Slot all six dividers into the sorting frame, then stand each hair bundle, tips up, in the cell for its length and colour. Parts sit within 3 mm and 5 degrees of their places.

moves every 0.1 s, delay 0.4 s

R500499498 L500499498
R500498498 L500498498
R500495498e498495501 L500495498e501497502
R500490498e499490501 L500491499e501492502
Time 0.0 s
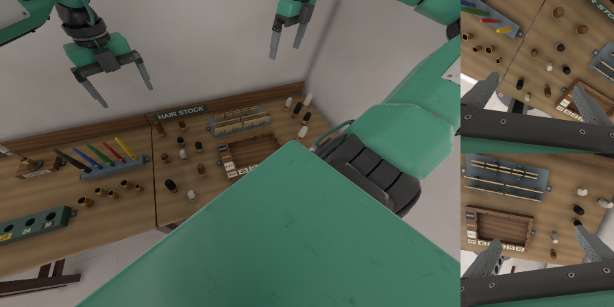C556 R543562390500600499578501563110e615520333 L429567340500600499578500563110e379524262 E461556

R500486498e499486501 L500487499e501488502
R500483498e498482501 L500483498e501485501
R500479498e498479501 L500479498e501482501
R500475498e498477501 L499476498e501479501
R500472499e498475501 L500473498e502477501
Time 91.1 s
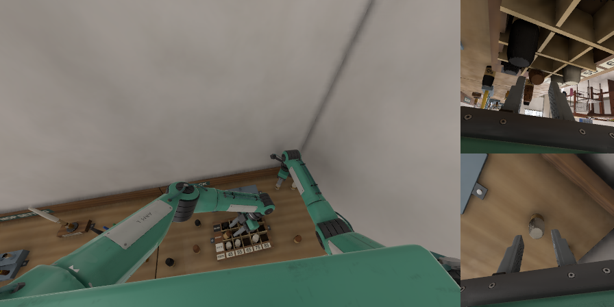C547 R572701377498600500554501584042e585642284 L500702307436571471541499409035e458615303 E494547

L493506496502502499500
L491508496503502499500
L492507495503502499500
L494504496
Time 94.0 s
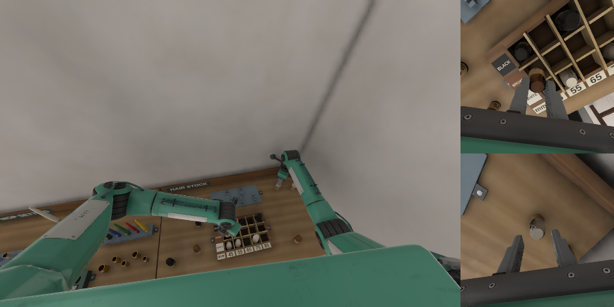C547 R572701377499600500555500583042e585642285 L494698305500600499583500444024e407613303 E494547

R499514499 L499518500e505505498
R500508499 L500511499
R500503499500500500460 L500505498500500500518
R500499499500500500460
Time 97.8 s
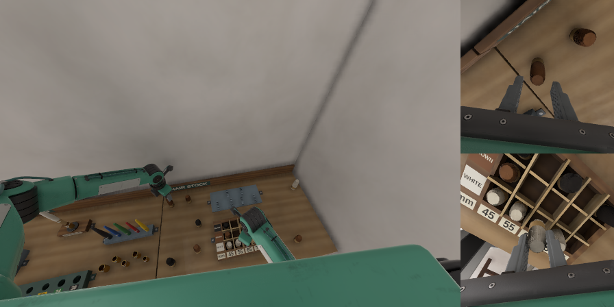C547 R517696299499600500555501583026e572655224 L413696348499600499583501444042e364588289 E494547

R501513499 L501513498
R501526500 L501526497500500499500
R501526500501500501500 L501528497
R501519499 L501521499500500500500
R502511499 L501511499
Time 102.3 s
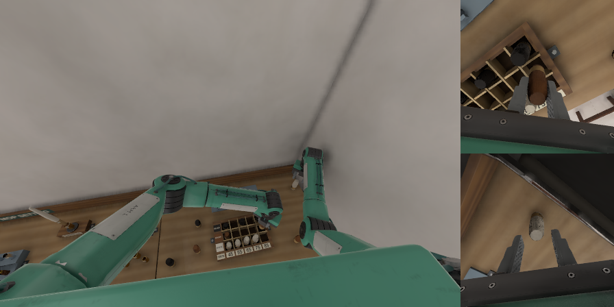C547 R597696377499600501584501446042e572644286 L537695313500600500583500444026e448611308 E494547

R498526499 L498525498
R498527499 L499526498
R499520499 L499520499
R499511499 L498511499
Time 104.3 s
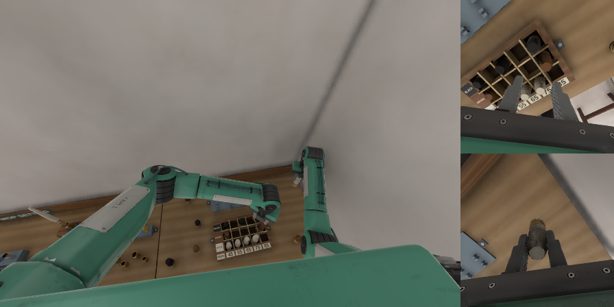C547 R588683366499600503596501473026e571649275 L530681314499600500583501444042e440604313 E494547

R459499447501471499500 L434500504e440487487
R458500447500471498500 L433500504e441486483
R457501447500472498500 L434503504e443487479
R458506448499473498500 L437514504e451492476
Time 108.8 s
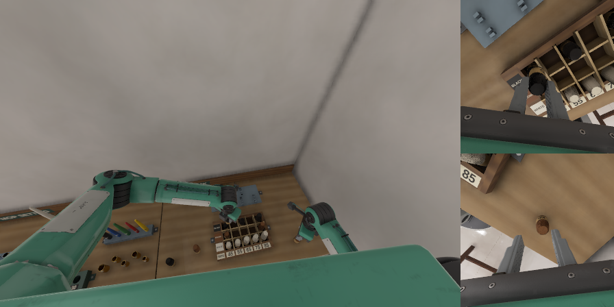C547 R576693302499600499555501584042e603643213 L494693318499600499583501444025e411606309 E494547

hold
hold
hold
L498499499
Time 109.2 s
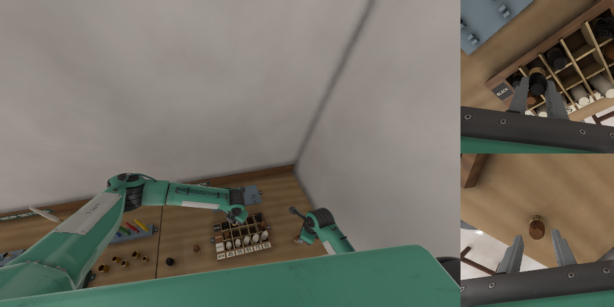C547 R580703301499600499555501584042e604642212 L503698317499600500583501444025e416609309 E494547

L497499499
hold
hold
hold
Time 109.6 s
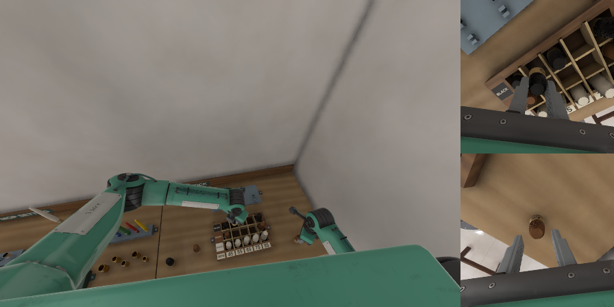C547 R580703301499600500555501584042e603642212 L502698317499600500583501444025e416609309 E494547

R499507499 L500513500
R499515499e493504500 L500525500
R499515499 L500525499
R499511499 L499518499
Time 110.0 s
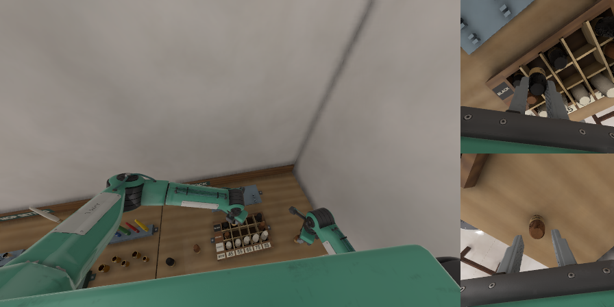C547 R580703301499600500555501584042e604642212 L502698317499600500583501444025e416609309 E494547

R499506499 L499510499
R499502499501500501460 L499504499500500500517
R499500499501501501460
R499499499500501500460
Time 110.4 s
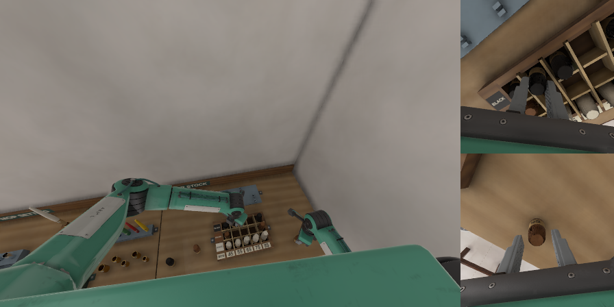C547 R580709301499600499555501584042e602643211 L502707318499600500583501444025e418613307 E494547

R499499499500500499474 L499500499
R499497499 L499498499
R499489499 L499490499
R497477499 L498480500e494488507
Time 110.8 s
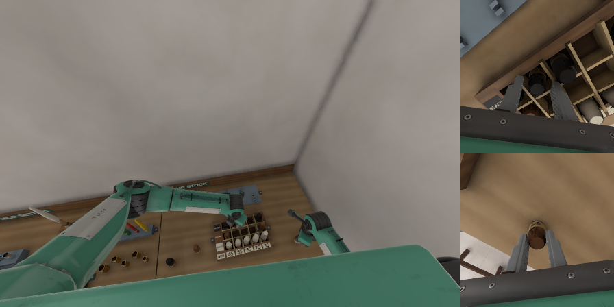C547 R580710301498600500555501583025e601643211 L502709318499600500583501444042e419615306 E494547

R488461500 L491469504e487481510
R475450501 L481465509e478478508
R458453503 L466476516e468480503
R445464504 L454490523e463484498
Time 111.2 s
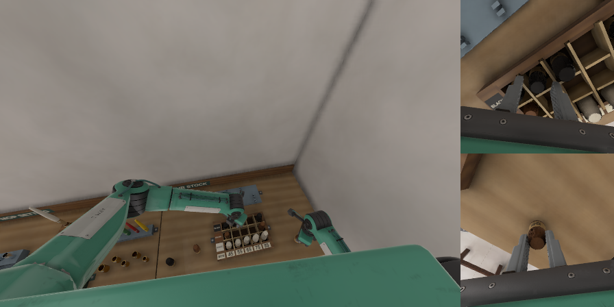C547 R580707301499600500555500583025e601643211 L502706318499600500583501444042e418614306 E494547

R437477504 L446497528e461485494
R433486504 L443499529e462485492
R433494505 L444499529e465485491
R433499505500500501500 L444499528e467486490
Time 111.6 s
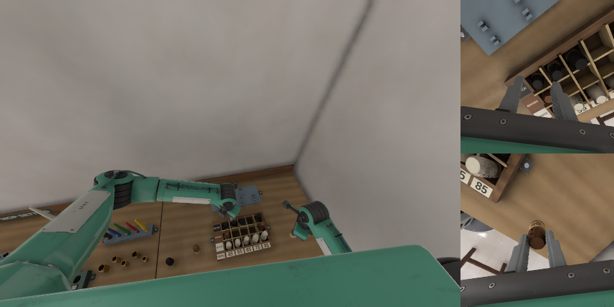C547 R567688303499600501555500583025e599645215 L491695324499600500583501444042e409605309 E494547

R433503504 L443499529e471488489
R434507504 L443501529e475490489
R438516504 L445504528e480492490
R446524504 L451509526e487498492
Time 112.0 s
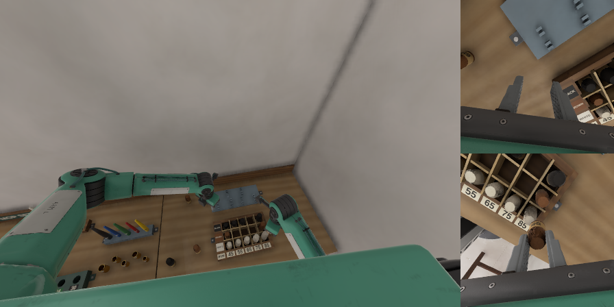C547 R539683305499600500555500583025e584653225 L468695336499600499583500444042e393599306 E494547

R465526502 L467512518e495503495
R485522500 L484513508e501506498
R498513499 L495508502
hold
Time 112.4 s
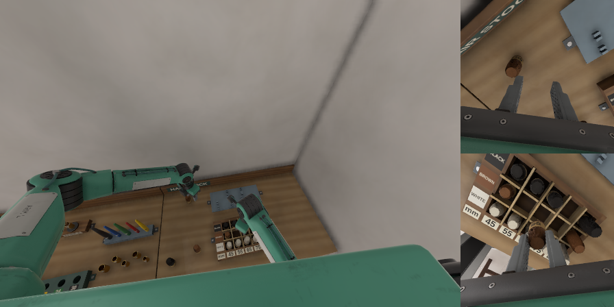C547 R511688307499600500555501583025e565657233 L444696349499600499583500444042e382594301 E494547

R502500499
R501500499
hold
hold
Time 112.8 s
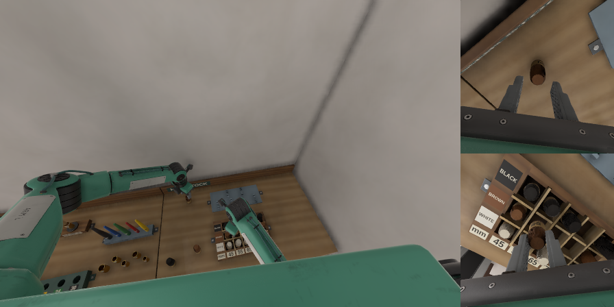C547 R504696308499600500555501583025e559657234 L436701353499600499583500444042e380595299 E494547

L502499499
R502500500 L503498499
hold
hold
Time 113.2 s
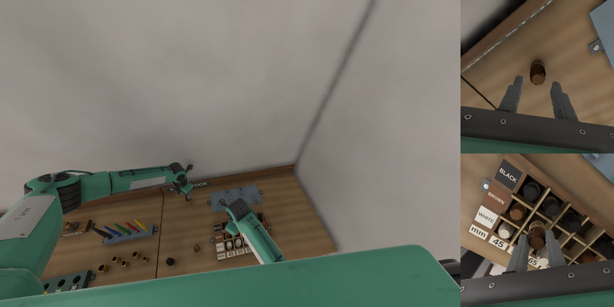C547 R504696308499600500555501583025e560657234 L436701353499600499583500444042e380595299 E494547

R501499499
hold
R501506498 L501505499
R501519497 L500516499
R502525497 L500521499
R501522498 L500517499501500500500
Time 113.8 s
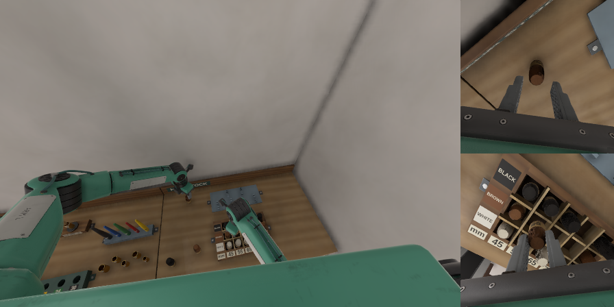C547 R504696308498600500555501583025e560657234 L437701353499600499583500444042e380595299 E494547

R501515499 L501511499
R501507499 L500505499
R500502499500500500517 L501502499500500500460
L501500499500500500460
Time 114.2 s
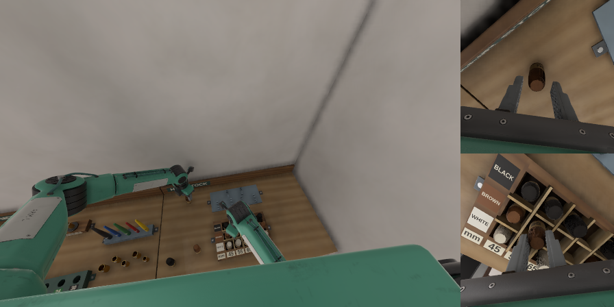C547 R504703307499600500555501583025e561657233 L437707353499600499583500444042e382599299 E494547

L501499499500500500460
R501499500
hold
hold
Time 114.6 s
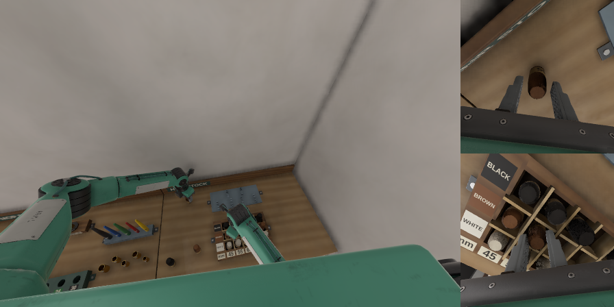C547 R504707307499600500555501583037e561657232 L437710353499600500583500444042e384601299 E494547

L500499499500500500473
hold
R501496499 L501493499
R501490499 L502484499
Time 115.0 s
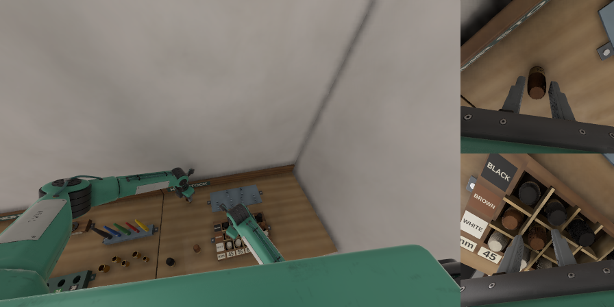C547 R504707307499600500555501583042e561657232 L437710353499600500583500444027e384601299 E494547

R503480499 L507470496e492483503
R507468500 L517456490e490476505
R515461502500499500500 L530452483e494478507
R526460504500498500500 L543460475
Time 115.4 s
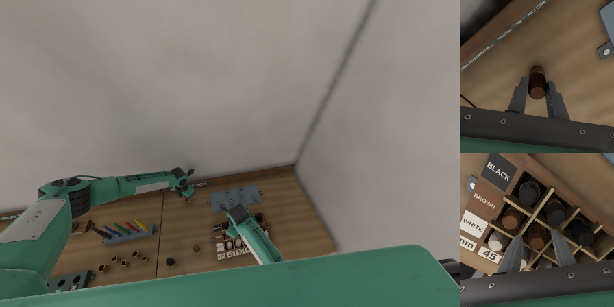C547 R504707307499600500555501583042e561657232 L437710353500600499583500444026e383601299 E494547

R537466507500498500538 L552471471
R545476508500498500500 L557481469
R549486509500497500500 L559489467e530507516
R551493509 L560494466e535509516
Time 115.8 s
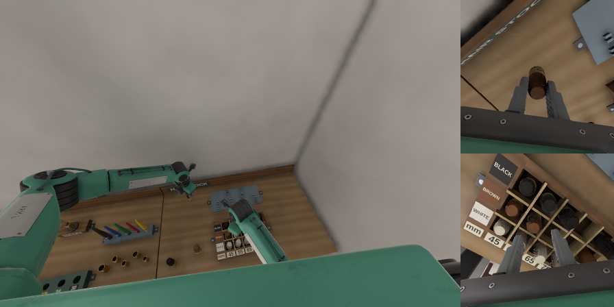C547 R507697308499600500555501584042e563657233 L442696350500600500583500444026e379592300 E494547

R552497509500498499500e529494500 L559497467e538513514
R552499509500498499500 L558501466e542517512
R549500509500498500500 L557504467e545519509
R545499508 L558507467e549520506
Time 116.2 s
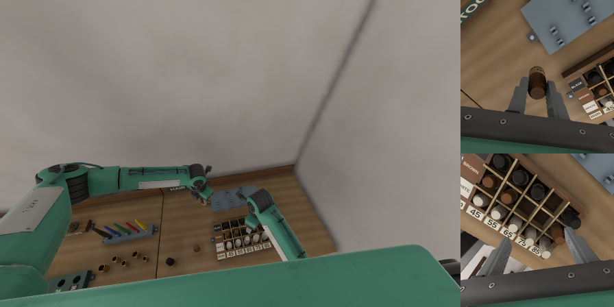C547 R526684311498600500551501586080e574656235 L467684336499600500583501444026e388592306 E494547

R536499506500499499500 L555513468e550522502
R524500504 L551521470e549524497
R512499502 L538525477e539522494
R504499500 L520523487
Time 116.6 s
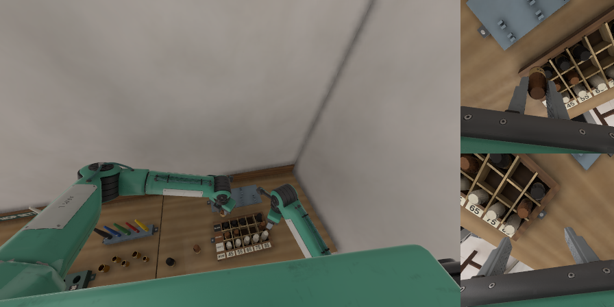C547 R547683316499600500549501587080e586653234 L492684322499600500583501444026e405599311 E494547

L506516495
L501507499
L499501499
hold
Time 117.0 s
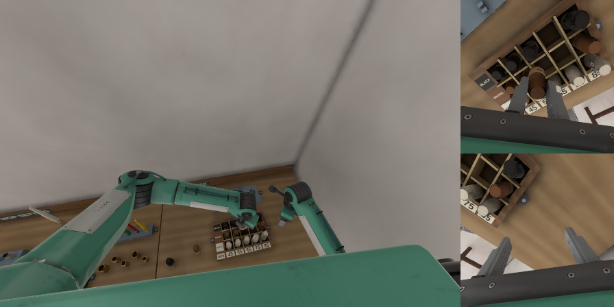C547 R559684318499600500548501588080e592651234 L513693310499600500583501444026e425609310 E494547

hold
hold
hold
R497498498 L497499499
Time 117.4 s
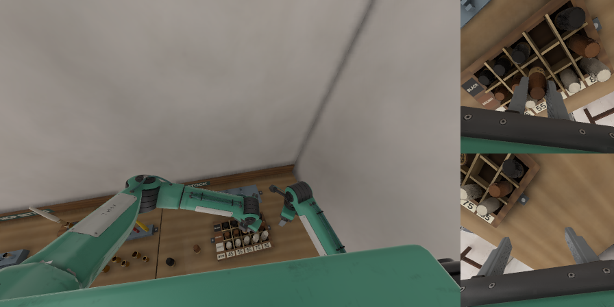C547 R559684318499600500548500588080e593651234 L516697309499600500583501444026e428612309 E494547

hold
hold
hold
L500512499
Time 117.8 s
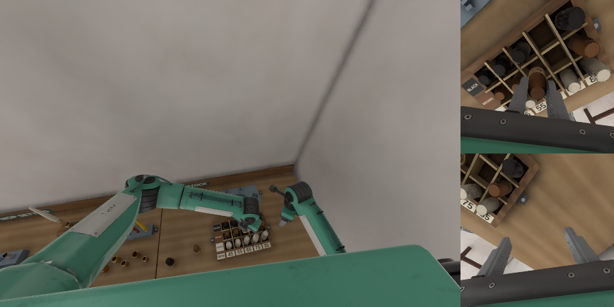C547 R559684318499600500548500588080e593651234 L515697309499600500583501444026e428612309 E494547

L500524500
L500525500
L499519499
L499511499
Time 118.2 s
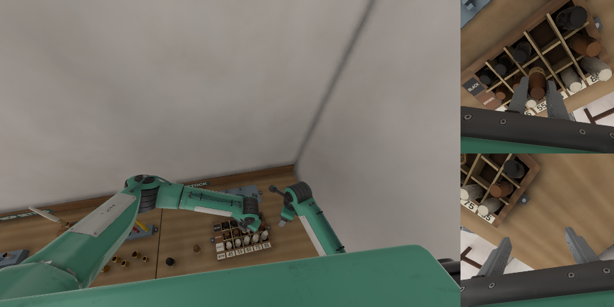C547 R559683318499600500548500588080e593651234 L515697309499600500583501444026e428612309 E494547

L499504499500500500516
hold
hold
hold
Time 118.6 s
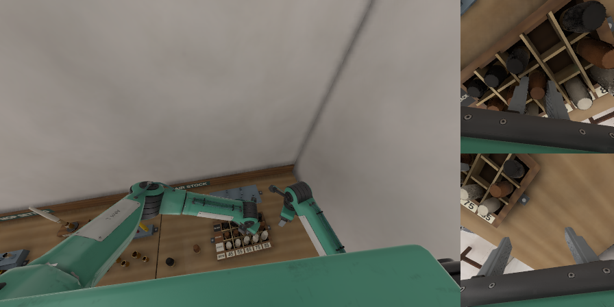C547 R559683318499600500548500588080e593651234 L515708309499600500583501444026e430616306 E494547

L499497499
L499489498e498493505
L497478498e494488508
L489462496e483482511
L479450492e471477512
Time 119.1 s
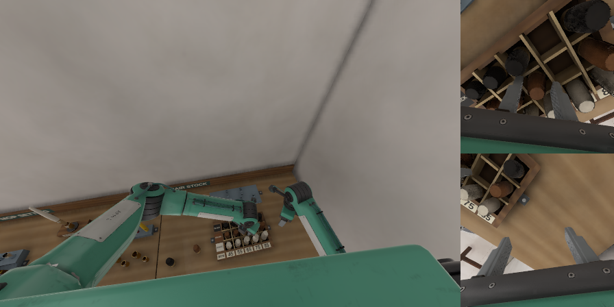C547 R559683318499600500548500588080e593651234 L515708309499600500583501444042e430617305 E494547

L463455485e458477507
L449469479e448481499
L440484476e442486491
R499499499 L437494475e441490484
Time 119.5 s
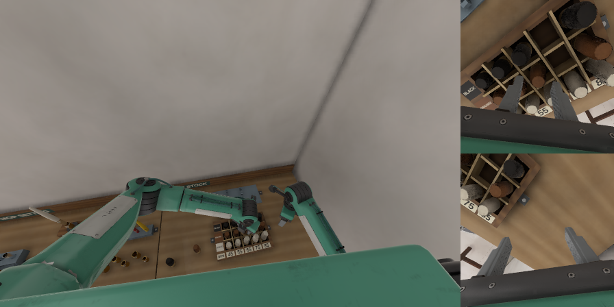C547 R559683318499600500548500588080e593651234 L514702309499600500583501444042e426612308 E494547

L436499475e440489479
L436500475e441486475
L436501475e442485470
L438502475e444484465
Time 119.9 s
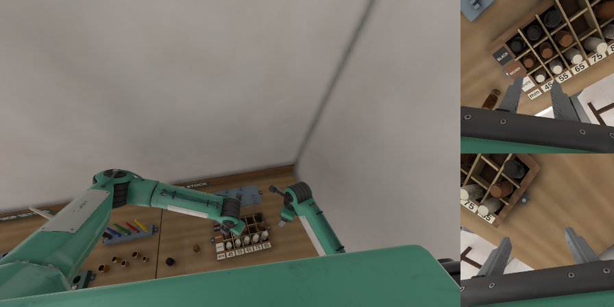C547 R559684318499600500548500588080e593651234 L494685301499600500583501444042e405604309 E494547

L437505475e446483460
L439509476e450482457
L443517477e458485457
L450524480e468490461
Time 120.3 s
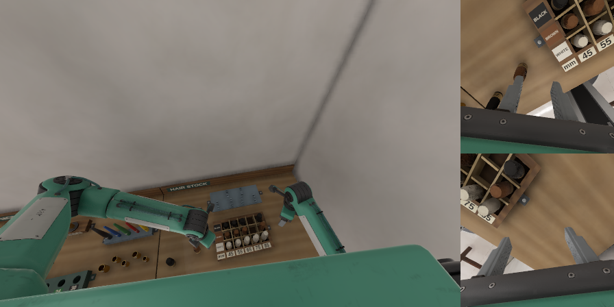C547 R559683318499600500548500588080e593651234 L466685291500600500583500444042e380599298 E494547

L467525487e484498476
L485521494e496504491
L496512498
hold
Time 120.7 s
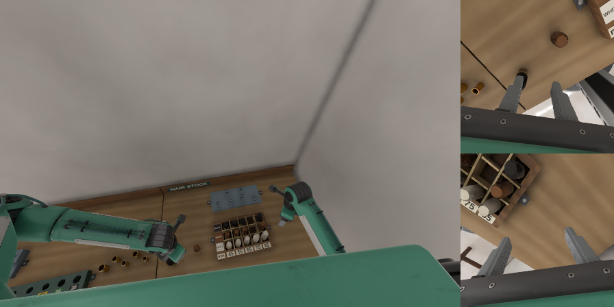C547 R559683318499600500548500588080e593651235 L440689281500600500583500444042e358591279 E494547

hold
L500499499
hold
hold
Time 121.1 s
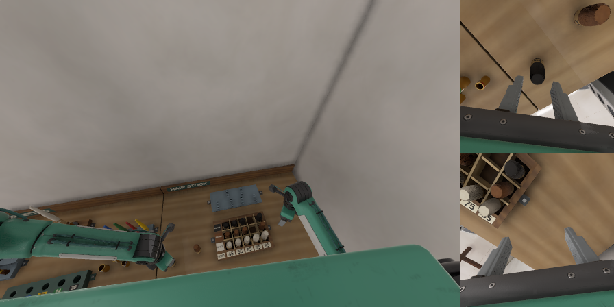C547 R559683318499600500548500588080e593651235 L431698277500600499583500444042e354592273 E494547

L501500499
L502500499
hold
hold
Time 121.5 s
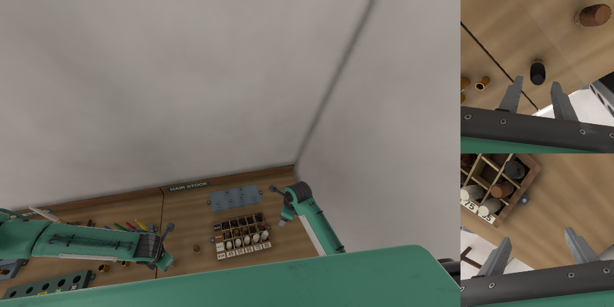C547 R559683318499600500548500588080e593651235 L431698277499600499583500444042e354592273 E494547

hold
L501512499
L500524499
L500524499
L501518500
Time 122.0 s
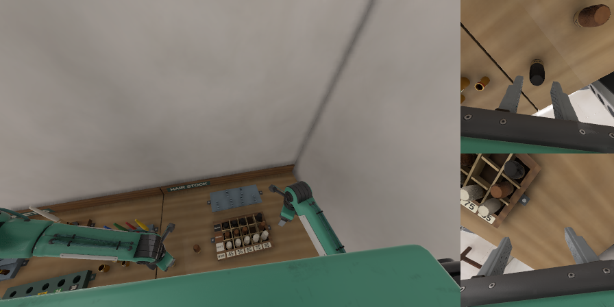C547 R559683318499600500548500588080e593651235 L431698277499600499583500444042e354592273 E494547

L501510499
L500504498500500500460
L500501499500500500460
L501500499500500500468
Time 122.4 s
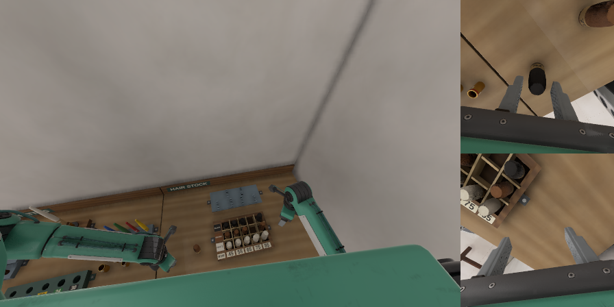C547 R559683318499600500548500588080e593651235 L431706277499600499583500444042e356596273 E494547

hold
L500498499
L501488499e498492502
L503476500e495486503
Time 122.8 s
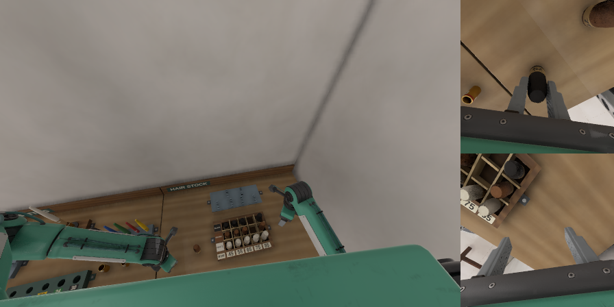C547 R559683318499600500548500588080e593651235 L431709277499600499583500444027e357598273 E494547

L511459504e495482506
L521448510e500482513
L536452517e514490528
L550464523e531501542
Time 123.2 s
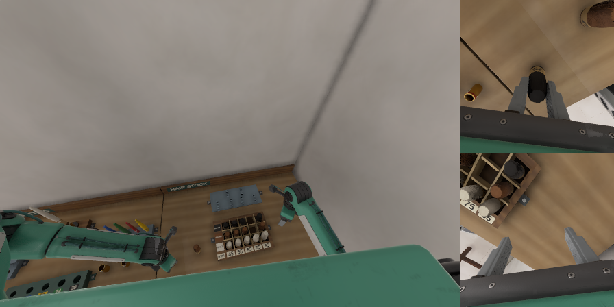C547 R559683318499600500548500588080e593651235 L431706277500600499583500444026e357597273 E494547

L559478527e544510548
L562489529e552514546
L564496529e556515541
L563498529e557513535
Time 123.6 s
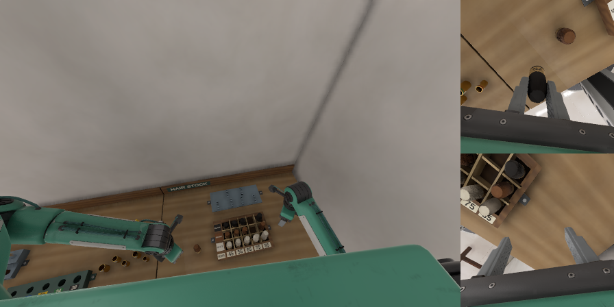C547 R559683318500600500548500588080e594651235 L443687283499600499583500444026e358591280 E494547

L563499529e558512530
L563500529e558509526
L562500529e558507521
L562499529e559506517
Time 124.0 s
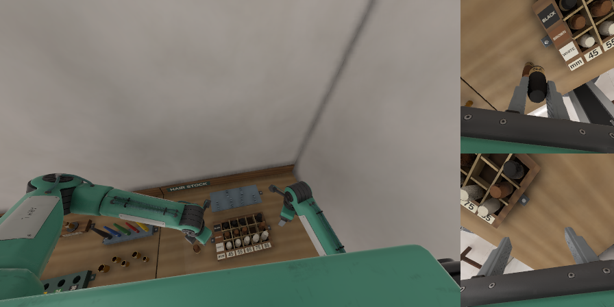C547 R559683318499600500548500588080e593651234 L470682296499600499583500444026e380596299 E494547

L561499529e559505513
L559502528e558505508
L550514523e553509501
L536528517
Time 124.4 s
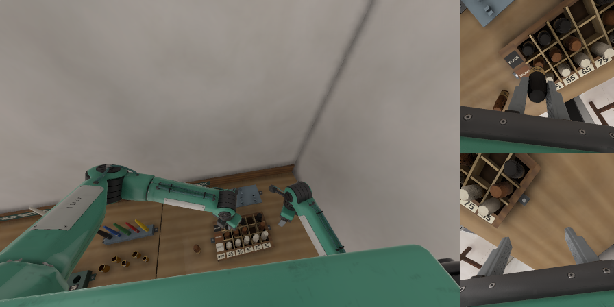C547 R559683318499600500548500588080e593651234 L494683307499600499583501444026e406600311 E494547

L519531510
L505526503
L498515500
hold
